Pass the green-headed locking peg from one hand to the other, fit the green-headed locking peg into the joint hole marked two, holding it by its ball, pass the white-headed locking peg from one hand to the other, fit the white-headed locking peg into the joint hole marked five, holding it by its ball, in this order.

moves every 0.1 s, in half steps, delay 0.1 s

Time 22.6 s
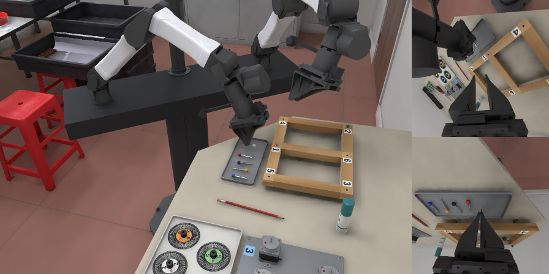C538 R523667459540590483549494587004 L551630456464589474575545549022

R516446501488496469500 L464506501506492513500
R520448498485496467500 L467508501505492510500
R522448499484494464500 L469510500504494509500
R521448497484494464500 L472512499502494508500
R522448499486494465500 L474518500501496506500
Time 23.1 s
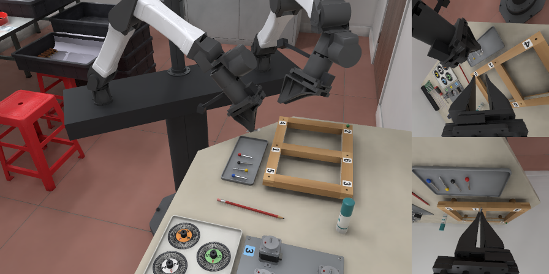C538 R527655459562575477544491589004 L544632456457587475568549555022

R522450499485494467500 L476520501502498504500
R517456499487496471500 L481518500
R511466497490498478500 L487512499
R507478500494498487500 L491506499
R504488500497498493500
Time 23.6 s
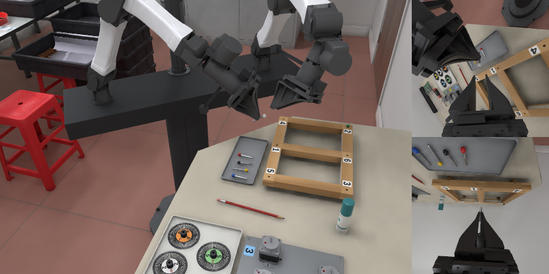C538 R531645458577557473540490591004 L539636456456586476566549557022

L497502501
hold
hold
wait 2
L489508503498500499500
L478516505
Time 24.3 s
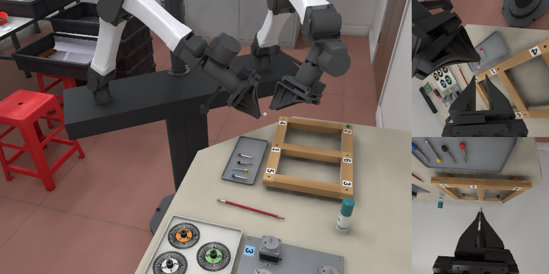C538 R531645459578556473539490592004 L539636456456586476566549557022

L475524506
L479524503
L486518500
L491510499
L496504500
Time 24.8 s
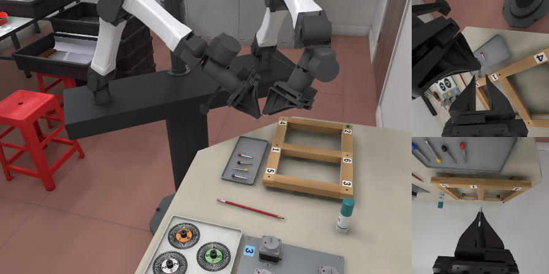C538 R531645458578556473539490592004 L534641457456586476566549557022

hold
hold
hold
L500498500498498499478
hold
hold
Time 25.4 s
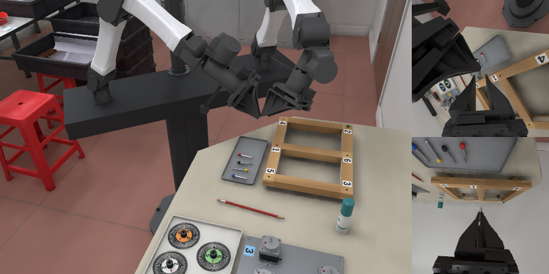C538 R531645459578556473539490592004 L534642457456586476566550557020

L500502500
hold
hold
hold
R503496499498500499511
hold
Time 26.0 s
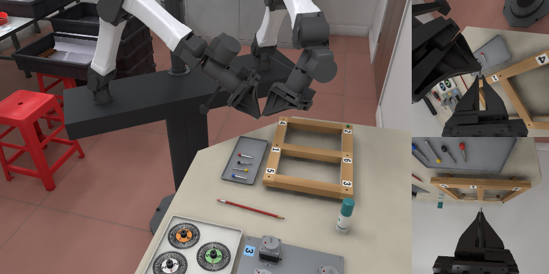C538 R531645459578556473539490592005 L534642457456586475565550557008

R502494497
hold
R494490501 L506504494499500497500
R480484502 L516512486498500492500
R469480490500502500500 L514516473495500485500
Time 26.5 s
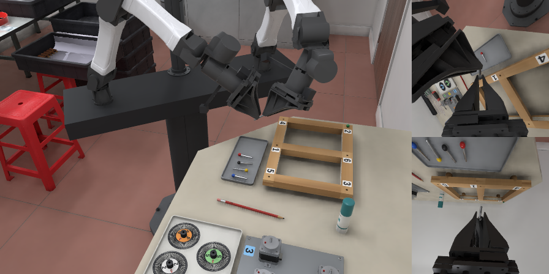C538 R531644459578556472539491592015 L534642457457587475566549557008

R463482465502508501500 L510514461491498476500
R461486441502512501500 L506510449487498468500
R462492425501514503500 L499508445484498464500
R466494415501514503500 L497506444484496462500
R466496411501514503500 L497504444484496462500
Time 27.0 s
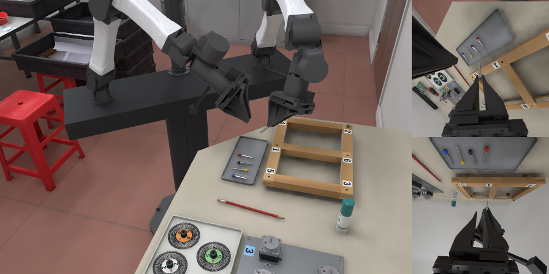C538 R522640447575557467546490588015 L536645447477591467575538554008

R465500408502516504500 L497504444484496462500
R466500406502516504500 L494504445484498462500
R468498407502516504500 L493504446484498462500
R467498409502514504500 L493504444484496462500
R467498409502514504500 L492504445485496463500
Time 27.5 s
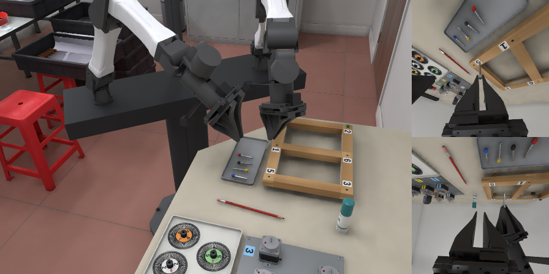C538 R515640425569559458557491581015 L535646434507589455583520552008

R468500407502516504500 L492504445485498463500
R468500407501516503500 L494508449486498465500
R467500409501516503500 L494514456486498470500
R471500418501514503500 L495520466490498478500
R476500433503510502500 L498524480
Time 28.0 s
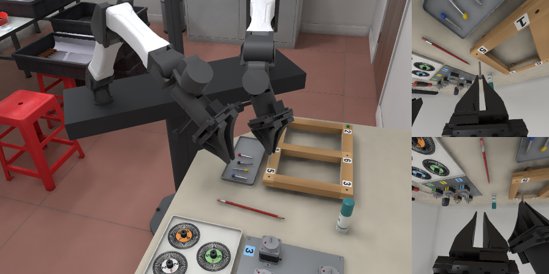C538 R508639404562561450567491573015 L533648423531578446585503553008

R482502453502508501500 L499522490499500494500
R488502474 L500514496
R493502489 L501508498
R498502496 L498504499
hold
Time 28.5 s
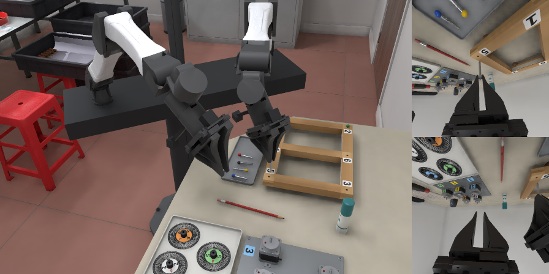C538 R505639396559561448571491570015 L533651421534576445585500553008

L501500498498500499500
L501500498
hold
hold
hold
L500502500498500503500
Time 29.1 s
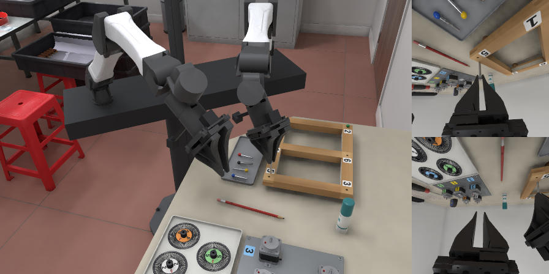C538 R505639396559561448571491570015 L533652421534576445585500553008

L497506501497500508500
L494508501
L498506499
hold
hold
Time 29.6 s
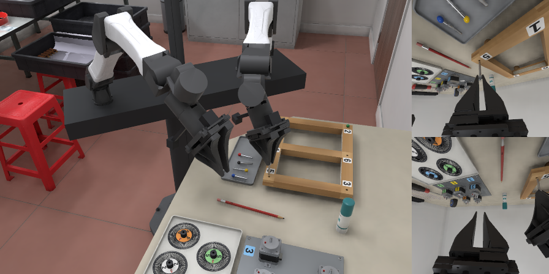C538 R505639396559561448571491570015 L533654421532577444585503553008

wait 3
L499498497497500501500
L500498496496500502500
L500502496496500502500
L499506497
L500512500
L500512500
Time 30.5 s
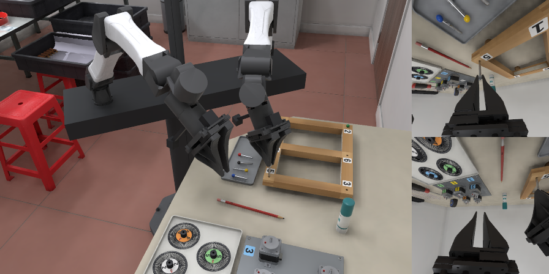C538 R505639396559561448571491570015 L533655421531576443585505553008

L498508499
hold
hold
L501504498
L501512498
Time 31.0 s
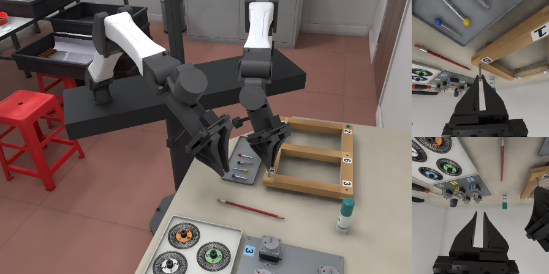C538 R505639396559561448571491570015 L533657421531576443585505553008

L499516502500500500500
L499518506504502500500
L500522512507502500500
L498528518509502501500
L501540524513502501500
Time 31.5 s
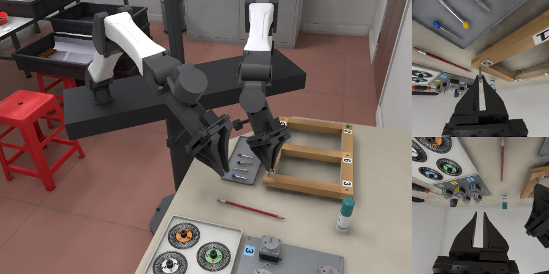C538 R505639396559561448571491570015 L533659421531576443585505552008

L500550531516502501500
L499552535519502500500
L501558540522504502500
L502558546525504501500
L499554551528504501500
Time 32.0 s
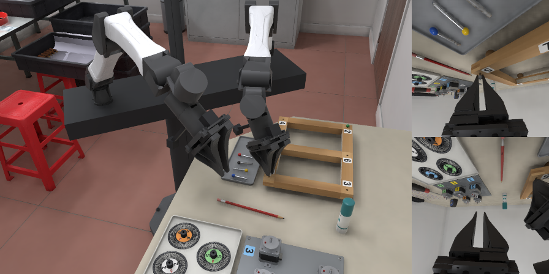C538 R505639396559561448571491570015 L533664421530577443585505552008

hold
L502546550
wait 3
L503534537519502500500
L503522525514500500500
L500516519510500499500
L499510513507500500511
L502512513506500501500
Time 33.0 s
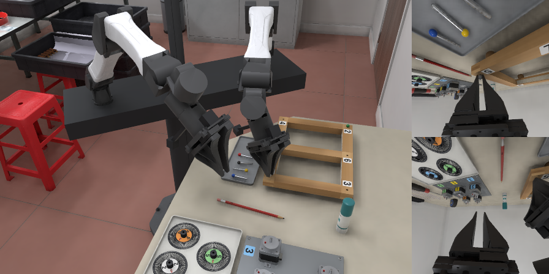C538 R505639396559561448571491570015 L533664421530576443585505552008

hold
L500514514
hold
L502504513507500500500
L502496508507500497500
L502488504
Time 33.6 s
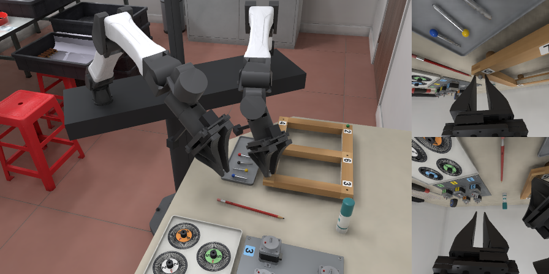C538 R505639396559561448571491570015 L533663421530577443585505552019

L505482496501498498500
L502486497
hold
hold
hold
L500506500
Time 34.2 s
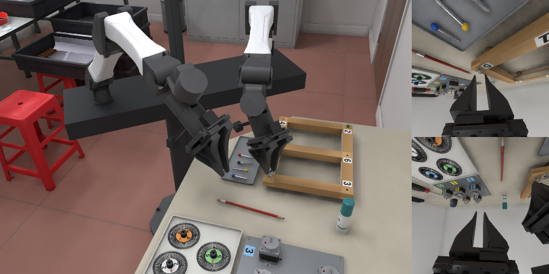C538 R505639396559561448571491570015 L533660420531577444585504553019

L498510499
L500510500
L500508500
L500506500
hold
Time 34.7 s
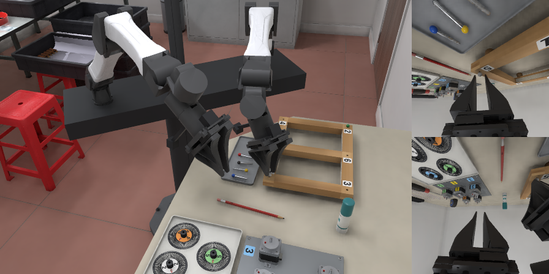C538 R505639396559561448571491570015 L533662420531577444585504553019

hold
L501502498498500499481
hold
hold
L502500501
